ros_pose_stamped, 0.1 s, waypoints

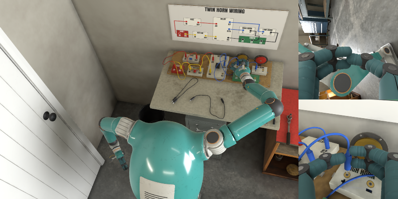R 744 -273 935, 91 37 -20, 39 -92 8, 5, tips 0 -12 129, 12 10 130, -12 11 130. L 23 370 455, -68 -63 -38, 24 29 -92, 0, tips 0 6 129, 12 -3 130, -12 -3 130. Base. Camera -509 -291 2340, 50 29 -82, 29 -94 -16
right_pose: {position: {x: 0.7435, y: -0.2734, z: 0.9351}, orientation: {x: -0.754, y: -0.180, z: -0.625, w: 0.095}}
right_gripper: {position: 0.0054}
right_thumb: {thumb_x: 0.0000, thumb_y: -0.0124, thumb_z: 0.1289}
right_index: {index_x: 0.0115, index_y: 0.0096, index_z: 0.1301}
right_middle: {middle_x: -0.0115, middle_y: 0.0106, middle_z: 0.1305}
left_pose: {position: {x: 0.0234, y: 0.3697, z: 0.4551}, orientation: {x: -0.314, y: -0.768, z: 0.505, w: 0.236}}
left_gripper: {position: 0.0000}
left_thumb: {thumb_x: 0.0000, thumb_y: 0.0061, thumb_z: 0.1287}
left_index: {index_x: 0.0115, index_y: -0.0027, index_z: 0.1299}
left_middle: {middle_x: -0.0115, middle_y: -0.0026, middle_z: 0.1300}
base: {forward: 0.0000, left: 0.0000, turn_left: 0.000}

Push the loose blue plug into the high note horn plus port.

right_pose: {position: {x: 0.7465, y: -0.2716, z: 0.9267}, orientation: {x: -0.753, y: -0.179, z: -0.626, w: 0.098}}
right_gripper: {position: 0.0000}
right_thumb: {thumb_x: 0.0000, thumb_y: -0.0079, thumb_z: 0.1263}
right_index: {index_x: 0.0115, index_y: 0.0066, index_z: 0.1291}
right_middle: {middle_x: -0.0115, middle_y: 0.0065, middle_z: 0.1284}
left_pose: {position: {x: 0.0238, y: 0.3701, z: 0.4552}, orientation: {x: -0.314, y: -0.768, z: 0.505, w: 0.236}}
left_index: {index_x: 0.0115, index_y: -0.0023, index_z: 0.1302}
left_middle: {middle_x: -0.0115, middle_y: -0.0024, middle_z: 0.1300}
base: {forward: 0.0002, left: 0.0004, turn_left: 0.000}
